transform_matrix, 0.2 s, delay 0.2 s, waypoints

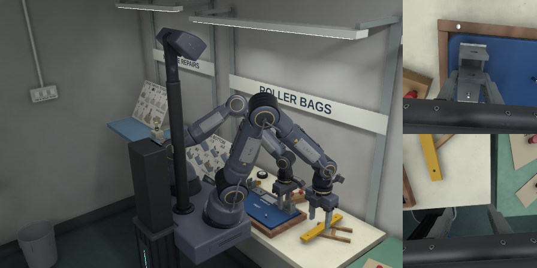R 293 -419 182, 0 0 -100, 0 -100 0, 58. L 411 -135 56, 0 1 -100, -100 0 0, 39. Base. Camera -690 -1156 1030, 51 77 -38, 82 -57 -6
right matrix: 1.000 0.001 0.004 0.293 0.001 -1.000 0.002 -0.419 0.004 -0.002 -1.000 0.182; gripper: 0.058
left matrix: -0.001 -1.000 -0.004 0.411 -1.000 0.001 0.006 -0.135 -0.006 0.004 -1.000 0.056; gripper: 0.039
base: 0.000 0.000 0.000

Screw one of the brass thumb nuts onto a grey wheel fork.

right matrix: 1.000 0.005 0.005 0.293 0.005 -1.000 -0.003 -0.419 0.005 0.003 -1.000 0.182
left matrix: 0.003 -1.000 -0.002 0.411 -1.000 -0.003 -0.001 -0.135 0.001 0.002 -1.000 0.055; gripper: 0.058
